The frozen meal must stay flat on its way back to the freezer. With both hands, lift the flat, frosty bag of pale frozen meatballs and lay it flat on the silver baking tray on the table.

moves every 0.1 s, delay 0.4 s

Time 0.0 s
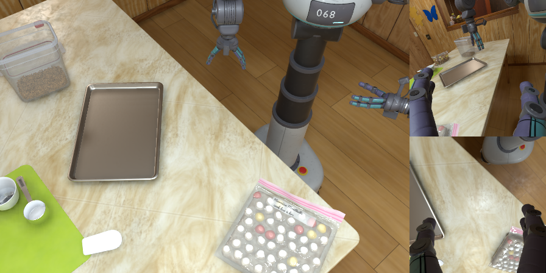C555 R510689443500600500599500488083t500450596i508549597m492549597e513596467 L588675403413509548548534581083t500550596i508451597m492451597e645635420

hold
R494497497499498502500 L500499495503497499500t500499500i500501500m500501500
R486494492499495505500 L499497488508492498500
R480492489498493506500 L498496483512488497500t500497501i500502501m500502501
R479491489498492507500 L498496481513487497500t500499500i500501500m500501500
R478491489498492507500 L498496481513488497500t500497501i500502501m500502501
R478492489498492507500 L498496481513488496500t500493502i500506502m500506502
R479492488498492507500 L498496481513487496500t500499500i500501500m500501500
R479492489498492507500 L498495481513487497500t500495501i500504501m500504501
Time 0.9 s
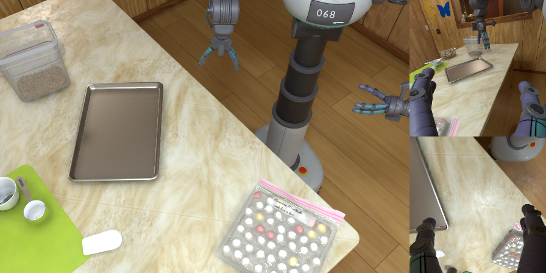C555 R503686439492600497600508497083t500450596i508549597m492549597e512596468 L587674396407506536536519591083t500548596i508452597m492452597e646636420

R479491489498493507500 L498495481513487497500t500503498i500498498m500498498
R479491489498493507500 L497496481512488497500t500498500i500501500m500501500
R478492488498492507500 L497496482512488496500t500492501i500505501m500505501
R478492488498492507500 L498495482513487496500t500499500i500501500m500501500
R479491489498492507500 L498495481513487497500t500496500i500503500m500503500
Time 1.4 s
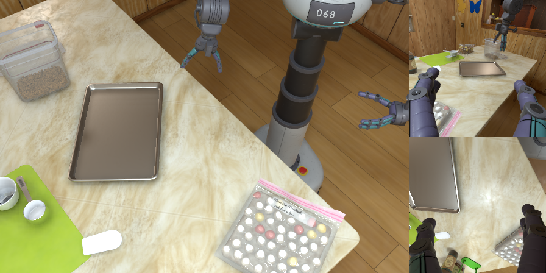C555 R491682432480598491597521511083t500450596i508549597m492549597e511596469 L586672386401505514514494599076t500543597i508456598m492456598e645635420

R479491489497492507500 L497496481513488497500t500505498i500496498m500496498
R478491489497492507500 L497496481513488497500t500502499i500498499m500498499
R478492489498493507500 L498495481512487496500t500504499
R479492488498493507500 L498495482512487496500
R479491488498492507500 L498495482513487497500t500501500
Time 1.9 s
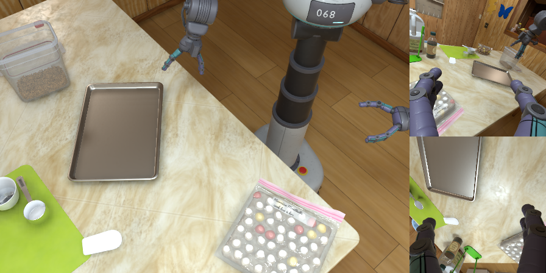C555 R479677426470594483591534524083t500450596i508549597m492549597e508597469 L585670375401510494491471595071t500540597i508458598m492458598e644632420

R479491489498492507500 L497495481513488497500i500501500m500501500
R478492489498492507500 L497495481512488496500i500499500m500499500
R478492489498493507500 L497495481512487496500t500498500i500501500m500501500
R478492489498493507500 L497495481513487497500t500492501i500505501m500505501
R479491489497492507500 L498496481513488497500t500499500i500501500m500501500
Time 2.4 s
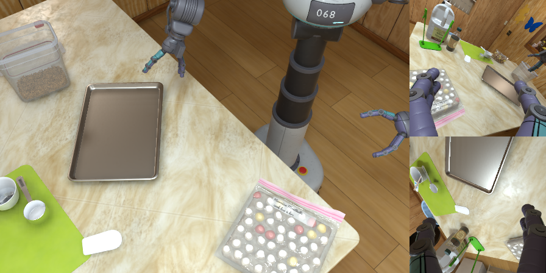C555 R468673419461589475582546535083t500450596i508549597m492549597e505600468 L584667365405520475468451581076t500544596i508457597m492457597e640629420

R479491489497492507500 L498496481513488496500t500498500i500501500m500501500
R478491489498492507500 L497495481513487496500t500492501i500507501m500507501
R478492488498492507500 L497495481513487497500t500501499i500500499m500500499
R479492488498492507500 L498495480513487497500t500500499i500501500m500501500
R479491488498493507500 L498496480513488497500t500495500i500504500m500504500
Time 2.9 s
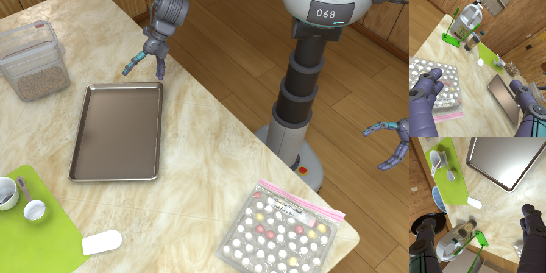C555 R456668413454582465570557543083t500450596i508549597m492549597e499603468 L583665354415534460448437557070t500540597i508459597m492459597e632626419

R484494492498495505500 L498496486509491498500t500502499i500499499m500499499
R493497497 L498498494504495499500
R499498500500499501500 Lt500505499
hold
hold
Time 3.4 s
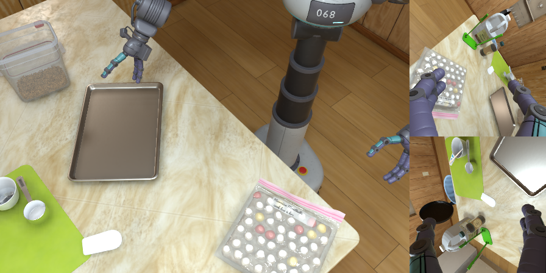C555 R445664406450575456556566549083t500450596i508549597m492549597e493608468 L581663344426548452435430530061t500535597i508463597m492463597e621629418

R500502500 L500501500
R500505500e500505500 L501504501e498504500
R500509500e500510501 L501509501e498509500
R500513501e500514501 L500513501e499514500
R501517501e500517501 L499517500e500518500
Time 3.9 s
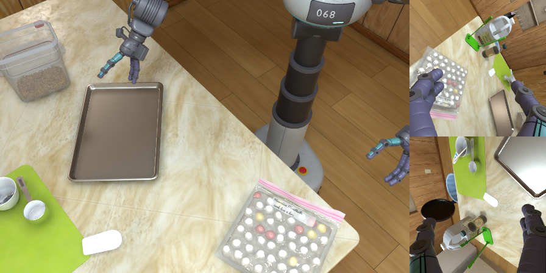C555 R445664406450574456555567550083t500450596i508549597m492549597e493609468 L581663344427548452435430529069t500540596i508460596m492460596e620629418

R501521500e500520499 L500521500e500521499
R500525500e501521497 L500525500e501523499
R500525500e501521497 L500526500e501523499
R500522500e500521499 L500523501e500521500
R500520500e500521500 L501520501e500520500
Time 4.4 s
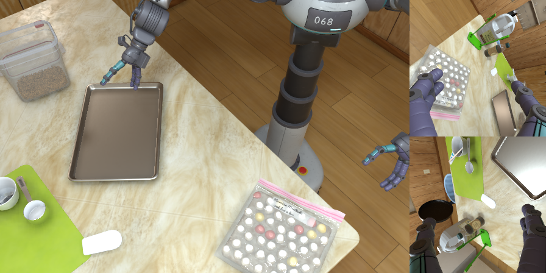C555 R445674406450574456555567550083t500450596i508549597m492549597e493617468 L581673344427548452435430529069t500540596i508460596m492460596e620637418

R500520501e500521501 L500519500e500521500
R501521501e500521500 L500520500e500522500
R501522500e500522500 L500522500e500522500
R500520500e500522501 L500520500e500521500
R500520500e500521501 L500520500e500521500
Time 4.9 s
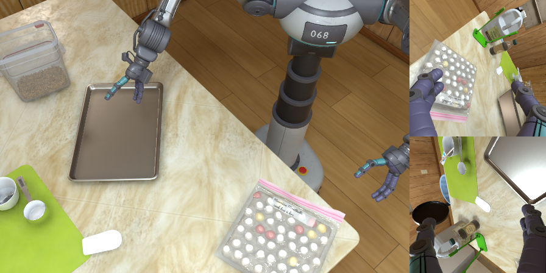C555 R445685406450574456555567550083t500450596i508549597m492549597e493628467 L581684344427548452435430529069t500540596i508460596m492460596e620649418

R500520500e500521500 L500520501e500520500
R500521500e500521500 L501521501e500521500
R500522501e500522500 L501522500e500522500
R500521501e500521501 L500521500e500522500
R500520500e500521500 L500520500e500521500
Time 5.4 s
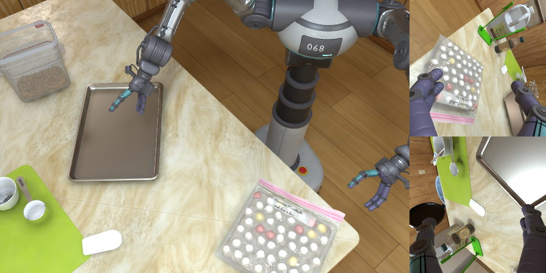C555 R445696406450574456555567550083t500450596i508549597m492549597e493639467 L581695344427548452435430529069t500540596i508460596m492460596e620660418

R500521500e500521500 L500521500e500521500
R500520500e500521500 L500520500e500521500
R500521500e500521500 L500521501e500521500
R500520500e500521500 L500520501e500521500
R500521500e500521500 L500521500e500522500
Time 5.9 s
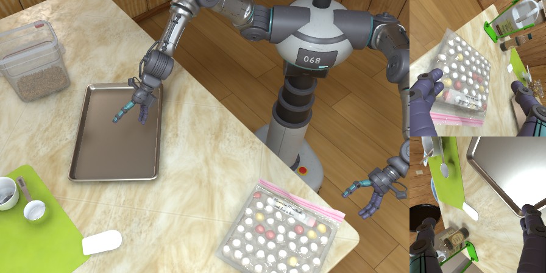C555 R445709406450574456555567550083t500450596i508549597m492549597e493651467 L581708344427548452435430529069t500540596i508460596m492460596e620672418

R501520500e500521501 L500520500e500521500
R501521501e500521501 L500521500e500521500
R500521501e500521500 L500520500e500521500
R500520500e500521500 L500520500e500521500
R500517500e500520502 L500518500e500520501
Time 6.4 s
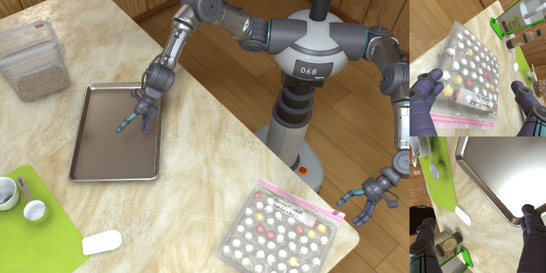C555 R445719406450574456555567550083t500450596i508549597m492549597e493662467 L581718344427548452435430529069t500540596i508460596m492460596e620683418

R500513500e500519503 L501514501e499517501
R500509500e500513502 L501509501e499512501
hold
R500501500
hold
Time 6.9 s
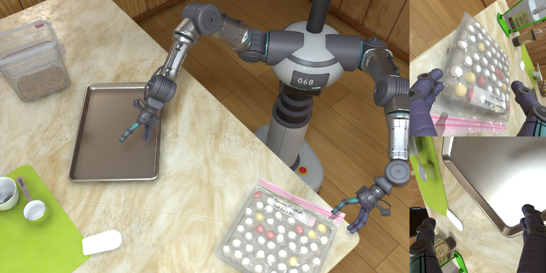C555 R445729406450574456555567550083t500450596i508549597m492549597e493673468 L581728344427548452435430529069t500540596i508460596m492460596e620694418

hold
hold
R501511497500499499500
R502521493501499498500
R502524492501498498500
R503522493501498499500
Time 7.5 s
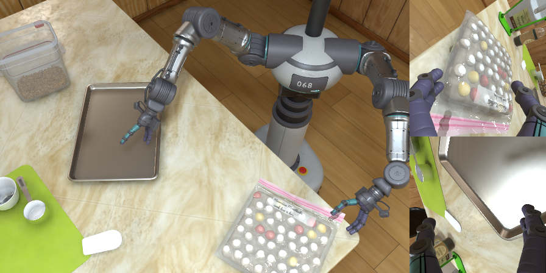C555 R445730406450574456555567550083t500450596i508549597m492549597e493675468 L581729344427548452435430529069t500540596i508460596m492460596e620695418

R504518496
R507513498
R513507500500498500500 L500500500
R520502501500496500500
R526500502501494499500
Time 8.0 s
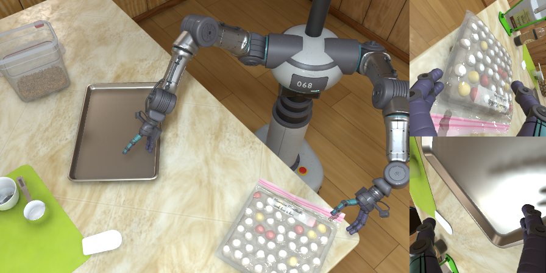C555 R446740403453576456556565552083t500450596i508549597m492549597e492679462 L581729344427548452435430529069t500540596i508460596m492460596e620695418

R532500503501493499500m500505498
R534500504500493499500m500507497 L500500500
R535500504500492500500m500509497
R535500504501492500500m500510496
R535500503501492499500m500510496
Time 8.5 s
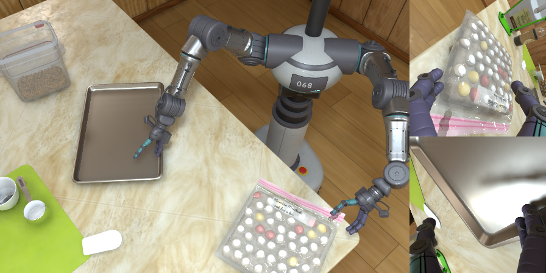C555 R457743404457577453551564557083t500450596i508549597m492543599e501673457 L581729344427548452435430529069t500540596i508460596m492460596e620695418

R534500503500492499500m500509496
R534500504500492499500
R534500504501492500500m500508496
R534500504501491500500m500508496
R535500503500491499500
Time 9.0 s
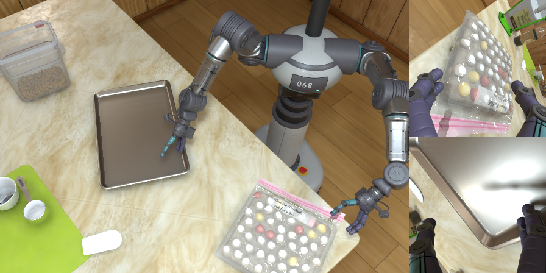C555 R474743405464578448544563564083t500450596i508549597m492547598e520668451 L581729344427548452435430529069t500540596i508460596m492460596e620695418

R534500503500492499500
R533500504501493499500
R531500503501493499500
R527501503500495500500m500505497
R520500503500497500500e514499505
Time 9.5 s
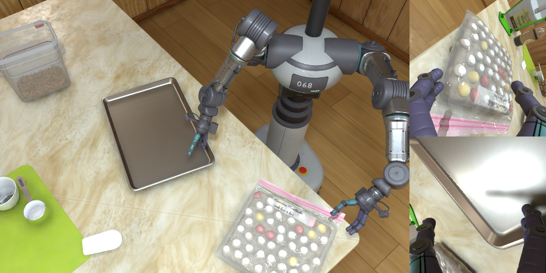C555 R492743407473578444533562571083t500450596i508549597m492550596e534666451 L581729344427548452435430529069t500540596i508460596m492460596e620695418

R508496501
R498490500m500505498
R495482499m500503499
R497476498500499500500t500501500m500496502
R500474494499497501500m500494503
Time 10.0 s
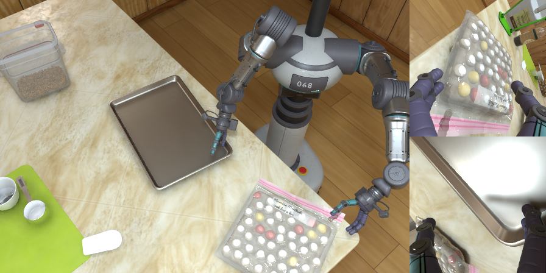C555 R505743409479579442527562574083t500450596i508549597m492550596e542665454 L581729344427548452435430529069t500540596i508460596m492460596e620695418

R502475488497494503500t500502500i500498500m500494502
R505478480495490505500t500504501i500497501m500495502e482497512
R507482473494486506500t500510503i500492502m500491503e494501498
R508487470494484507500t500501500i500498500m500497500
R509492469494484507500t500505501i500496501m500495501
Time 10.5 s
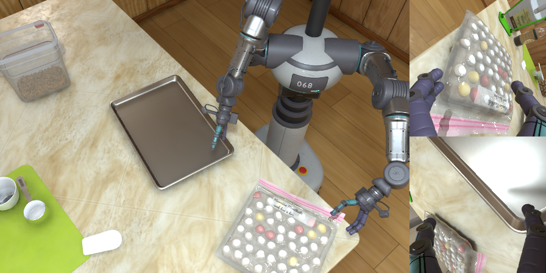C555 R505732407480578441524563574083t500451596i508549597m492551596e529658468 L581729344427548452435430529069t500540596i508460596m492460596e620695418

R509495468494484507500t500496498i500503498m500503498
R508497468493484508500t500500499i500499499m500500499
R508499469493484508500t500503500i500498500m500497500
R508499469493484507500t500516502i500489502m500488502
R508500469493483507500t500501499i500499499m500499499
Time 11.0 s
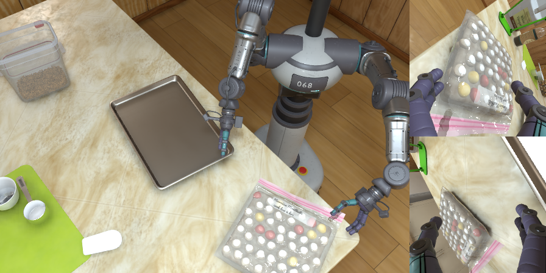C555 R509725390490568427494572569075t500457597i508543598m492543598e532661461 L581729344427548452435430529069t500540596i508460596m492460596e620695418

R508501468493484507500t500499500i500500499m500500499
R509504468494484507500t500509499i500493500m500493500
R509507469494484507500t500498498i500500499m500499499
R508510469493484508500t500499499i500499500m500499500
R507511471494485507500t500495499i500502499
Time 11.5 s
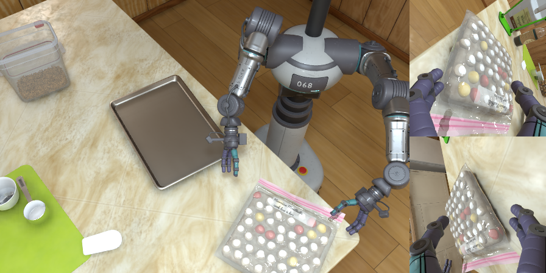C555 R514725373505558418465577553067t500461597i508539597m492539597e533668449 L581729344427548452435430529069t500540596i508460596m492460596e620695418

R504507482496490504500m500501500
hold
R501500500
hold
R500502500 L500501500
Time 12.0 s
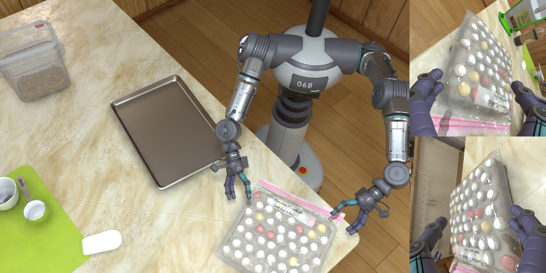C555 R518729359520551416445576534064t500462596i508537597m492537597e529679438 L581729344427548452435430529069t500540596i508460596m492460596e620695418

R500509498 L498510499
R501518495 L495519498
R501523494e495515491 L493524498
R501523494e495516491 L493524498
R501520494e498515491 L493521498
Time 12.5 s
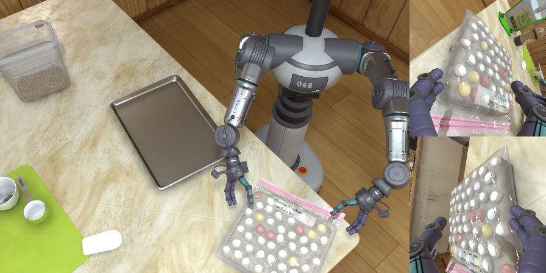C555 R519731358521550416444576532064t500462596i508538597m492537597e529680437 L581731344427548452435430529069t500540596i508460596m492460596e620696418

R503516493e500513493 L492517499
R505510492 L491510500
R506505492 L489505501
R507502492 L489501502
R507500492t500502500i500498500 L490500502t500498500i500503500m500503500
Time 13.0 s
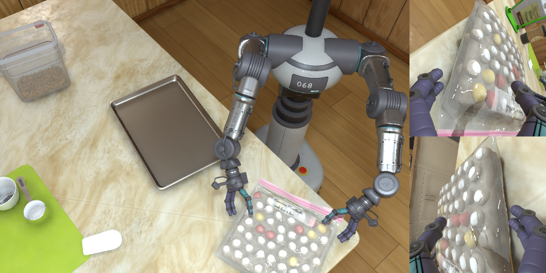C555 R519741355521550416444576532064t500462596i508538597m492537597e528688432 L578742342427548452435430529069t500540596i508460596m492460596e618705416

R504500495t500503500 L493500502
R502501498t500510500i500492501m500494500 L497501501t500496500m500501500
R501501500t500520498i500483500m500484500 L499501501t500495501i500504501m500505501
R500501500t500521497i500481500m500482500 Lt500486500i500511501m500512501
R501501500t500523494i500476498m500477498 L500501501t500477498i500519500m500520500
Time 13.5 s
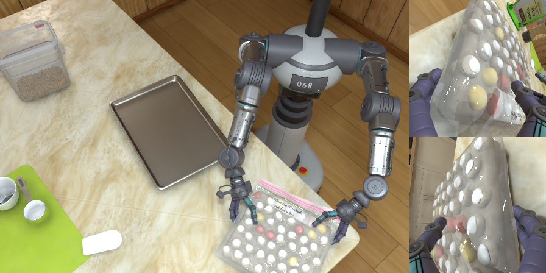C555 R523744350521550416444576532063t500463596i508538597m492538597e529692430 L572744343427548452434430529067t500539596i508461596m492461596e615707416

R502500500t500518494i500476497m500477497 L500501501500500500500t500477496i500521499m500521499
Rt500514496i500479498m500480498 L499501501t500480495i500523498m500522498
R502501500t500509498i500484499m500485499 Lt500480494i500525497m500525497
R502502500 L498501501t500479492i500528495m500527495
Rm500486499 L498502501t500477491i500528494m500527494
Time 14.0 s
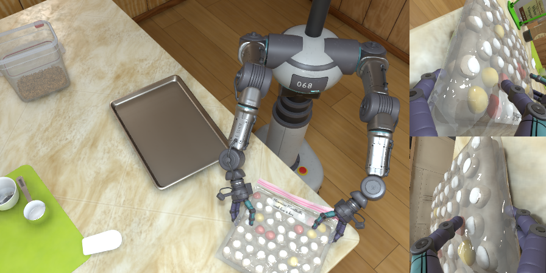C555 R522745350520550416444576532041t500480595i508532597m492532598e529693430 L572745343427549452434430529046t500523596i508466597m492466597e615707416

Rt500519493i500476495m500477495 Lt500481494i500524496m500523496
R503502499t500525489i500472493m500473493 Lt500475490i500528494m500528494
Rt500526487i500471492m500472492 Lt500474489
Rt500527487 Lt500472488i500529493m500529493
R504502499m500472492 L496501501i500530493
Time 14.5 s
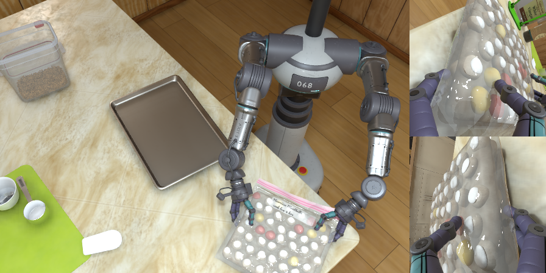C555 R522745350520550416444576532040t500479595i508530597m492530597e529693430 L573745343427548452435430528044t500523596i508468597m492469597e615707416

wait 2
R504499499500500501500 L496499501499501500500
R504494499498500502500 L496496501497501501500
R504487500497499503500 L496490501496501501500
R504480500t500524489i500468491m500470492 L496483502
R504476500t500522490m500468491 L497478502497501500500t500475489i500532492m500531492
R504474500499499501500 L497476502
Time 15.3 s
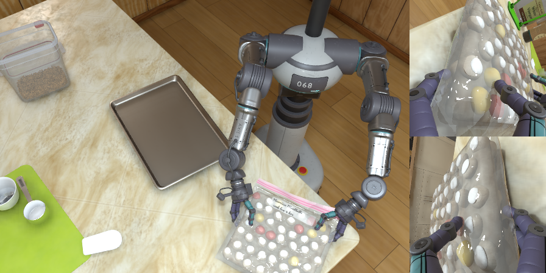C555 R522744350519549415443576531039t500482594i508532597m492532597e529693430 L573745343426547451436429529043t500522595i508467597m492468597e616707416

R504478500 L497479502498501500500
R504487501
L497495501
hold
hold
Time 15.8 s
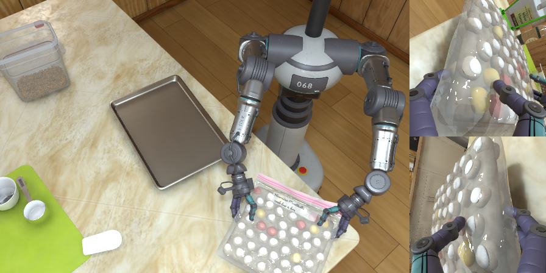C555 R522735350519548414442576530039t500482594i508532597m492532597e530687433 L573736343426545450436429530043t500521595i508467597m492468597e616700417

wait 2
R502497503499500501500 L495497503e504499499
R493497516499502501500 L485497514498503499500
R484496532499503501500 L475497526498506499500
R478496540499504500500 L469496533498507499500
R477496541499505500500e505481514 L468497533498507500500
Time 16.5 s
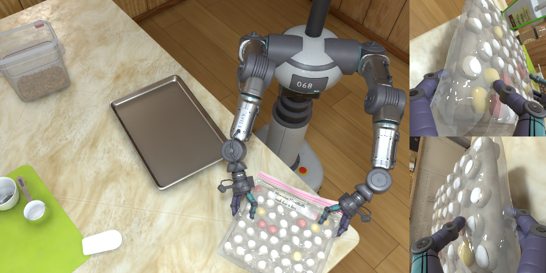C555 R522735351518548414443576530039t500482594i508532597m492532597e530686433 L572735344426545450436429530043t500521595i508467597m492468597e617700417

R478497540500505501500e509486511 L468498533498507500500
R478497540500505501500e508489509 L468497533498507499500
R478497540499504501500e503490509 L468497534498507499500
R477497540499504501500e503493506 L468497534499507500500
R477497540500505501500e501495505 L468497534499507500500t500476490
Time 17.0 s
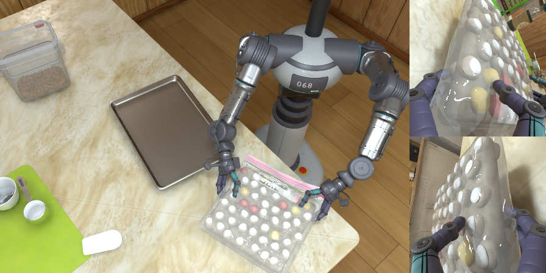C555 R508735371510548413446576536038t500482594i508532597m492532597e531677439 L557735359421545457440429537043t500521595i508467597m492467596e618692420

R478497540500505501500e501497502 L468497533498507499500
R478497539500505501500e496498502 L468498534498507500500
R478498539500504501500e494501500 L468498534498507500500
R478498539499504500500t500521491i500467490e493505497 L467498534498507500500
R478498539499505500500e493510492 L467497534498507500500
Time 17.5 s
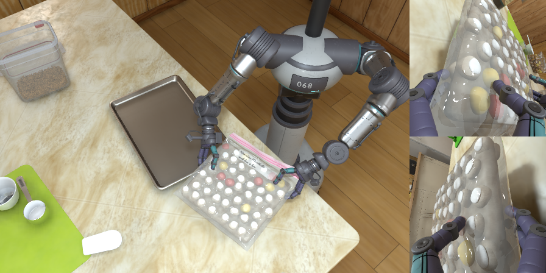C555 R496734391502548412449576540038t500482594i508532597m492532597e531674442 L543735374418545465443429542043t500521595i508466597m492467596e617690420

R478497539500505501500e488509494 L468497534498507500500
R478497539500505501500e480503501 L468497534498507500500
R478498539500505501500 L467497535498507500500
R478498539500505501500 L467498535498507500500
R478498539500504501500 L467498535498507500500
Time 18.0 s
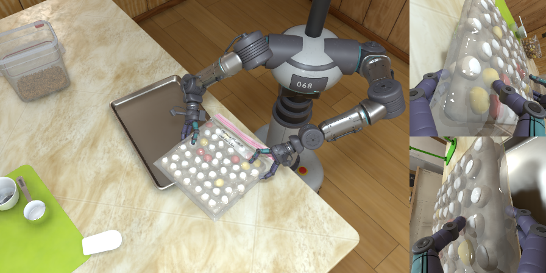C555 R482734412493548412453576545038t500482594i508532597m492532597e525677440 L528735390415545474448429547043t500521595i508466597m492467596e616700417

R478498538500504500500e472508507 L468498535498507500500
R478498538500505500500e473514503 L468498535498507500500e471505511
R479499537500505501500e473517504 L468499534498506500500
R481501534500504501500e474518505 L471501532498506500500
R485504528500503501500e477520504 L476504528498505500500
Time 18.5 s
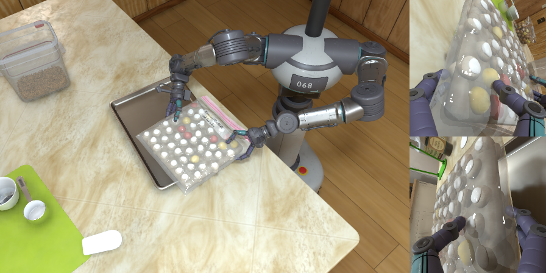C555 R468734433484548413458576549039t500482594i508532597m492532597e510678445 L512735407412545482453429553043t500521595i508466597m492467596e603703420

R491509517500502501500e483525497 L484510519499504500500
R497514507e489527492 L491514511
R501515501500500500500e494522493 L495514506499502499500
R502513499501500499500e497514496 L497511504499502498500
R502509499501499498500 L498508504499501498500t500477491
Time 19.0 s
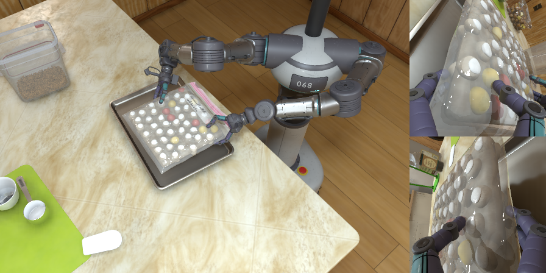C555 R458738449477548415462576553039t500482594i508532597m492532597e496689446 L499739420411545489457429556043t500521595i508466597m492467596e592707425

R503506498501499498500 L498505504500501498500
R503503498 L498502504e497502502
hold
L497500503
hold
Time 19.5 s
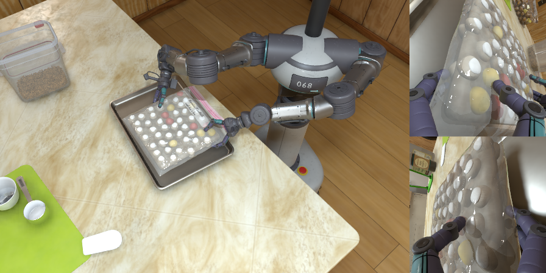C555 R457744450479549416465577554039t500482594i508532597m492532597e494696445 L499744421413548490455429555043t500521595i508467597m492467596e590709426

hold
R501500499 L498500503
R501500500 L499500502
R500500501502500500500 L499500500t500478492i500531493m500530493
R500500502t500519493i500472493m500473494 L500500499t500483495i500523496m500523496
R500500502t500515496i500477495m500477496 L500500499t500494499i500507500m500507500
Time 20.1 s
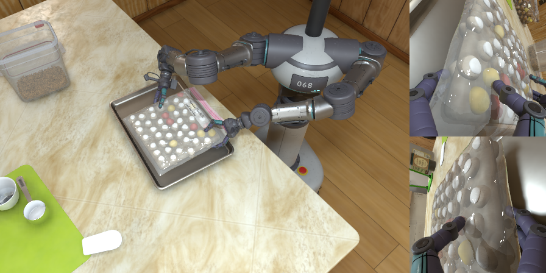C555 R457744450479549415465577553039t500482594i508532597m492532597e493696445 L499744420413548491456429555043t500521595i508467597m492467596e590710426

R499500503t500511498i500484498m500485498 L501499498499500499500t500499500i500499500m500499500
R499498504t500504499i500495499m500495499 L502498497t500499500i500498500m500498500
R498497504t500502499i500501500m500501500 L503497495499500499500e502500498
R497495505t500501499i500502500m500502500e498495505 L503495494t500499499i500499500m500499500e504500497
R496493507t500502499i500501500m500501500e497491508 L504493494t500501500i500498500m500498500e504499497
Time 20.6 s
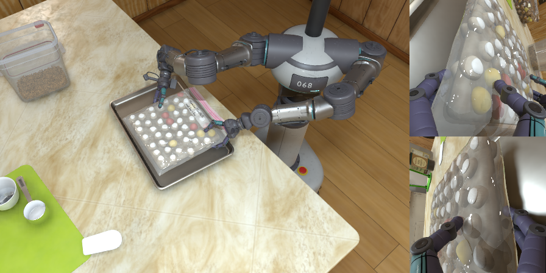C555 R457744451480550416465577554039t500479595i508529597m492529597e492696446 L499744420413548491456429555044t500523595i508468597m492468597e590709426

R496490508t500501500e497488511 L505490493t500508500i500495500m500495500
R495487510t500497500i500502500m500502500e498486512 L506488491t500508501i500499500m500499500
R496483513t500492501i500505500m500505500e498484514 L510482491t500510501i500497500m500497500
R497479515i500501500m500502500e500482515 L514477493t500506501m500499500
R500477514500501499500t500491501i500504500m500504500e503480513 L520474496t500507500i500495500m500495500
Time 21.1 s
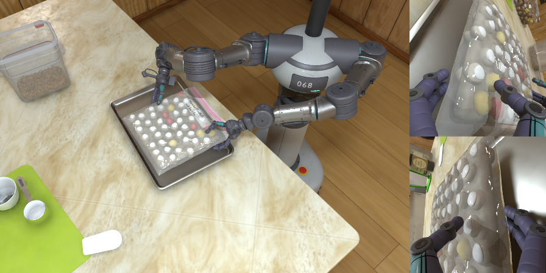C555 R455742453479550416465576554039t500480594i508530597m492530597e491693449 L501742417413549491455430556046t500523595i508466597m492466597e592708424

R502477509501502498500i500502500m500502500e508479509 L526473498500499500500t500504500i500497500m500497500
R501480491502504496500t500492501i500505500m500505500e518477500 L532474497500496500500t500504500i500497500m500496500
R499485472503507495500t500496500i500503500m500503500e528482487 L537476495500493500500i500499500m500499500
R498488458504509494500t500494500i500506500m500505500e534490475 L543479492500490500500t500502500
R499490451505510492500i500504500 L548483490500487500500i500501500m500502500
